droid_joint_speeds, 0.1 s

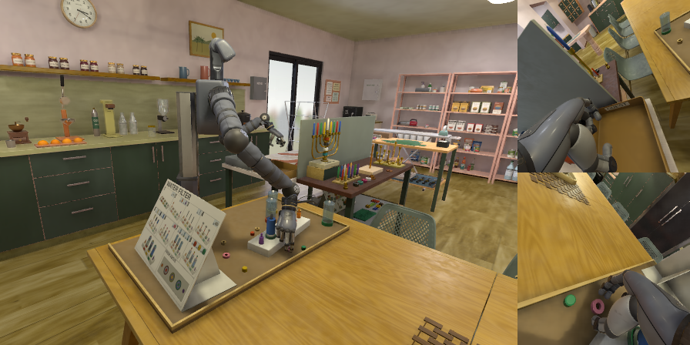R joints 16 65 -56 77 36 -73 135, 332 -601 793, -1 -1 -100, -31 -95 1, 38, tips 15 20 125, 24 73 126, 7 74 126, -10 40 66, -21 39 60. L joints 4 32 11 117 51 -88 -21, 460 320 1018, 0 0 -100, -86 51 0, 28, tips 16 -17 107, 16 -77 108, 6 -44 74, -10 -41 66, -21 -39 59. Torso joints 839. Base. Camera 55 -1550 1361, 14 95 -27, 99 -14 3

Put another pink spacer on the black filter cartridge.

[0.01, -0.07, 0.00, -0.10, -0.03, 0.04, -0.02, 0.70, 0.001, 0.029, 0.000, 0.000, -0.035, 0.000, 0.000, -0.030, 0.000, 0.000, 0.000, 0.000, 0.000, 0.000, 0.000, 0.00, 0.00, 0.00, 0.00, 0.00, 0.00, 0.00, 0.71, 0.000, 0.000, 0.000, 0.000, 0.000, 0.000, 0.000, 0.000, 0.000, 0.000, 0.000, 0.000, 0.000, 0.000, 0.000, 0.000, 0.000, 0.000, 0.00]
